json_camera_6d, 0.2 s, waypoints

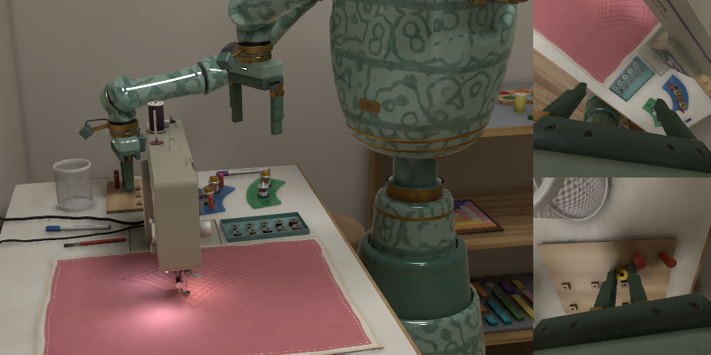R -321 15 2023, 3 94 33, -34 -30 89, 19. L -20 -107 1662, 2 94 33, -63 -24 74, 110. Base. Camera 696, -2 -94 -33
{"right": {"position": [-0.321, 0.015, 2.023], "rotation": [-0.939, 0.139, -0.316, -0.344, -0.300, 0.890], "gripper": 0.019}, "left": {"position": [-0.020, -0.107, 1.662], "rotation": [-0.777, 0.224, -0.588, -0.629, -0.242, 0.739], "gripper": 0.110}, "base": [0.000, 0.000, 0.000]}

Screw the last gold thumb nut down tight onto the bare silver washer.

{"right": {"position": [-0.321, 0.017, 2.023], "rotation": [-0.939, 0.136, -0.316, -0.343, -0.300, 0.890], "gripper": 0.015}, "left": {"position": [-0.019, -0.107, 1.662], "rotation": [-0.777, 0.224, -0.588, -0.629, -0.242, 0.739], "gripper": 0.110}, "base": [0.000, 0.000, 0.000]}
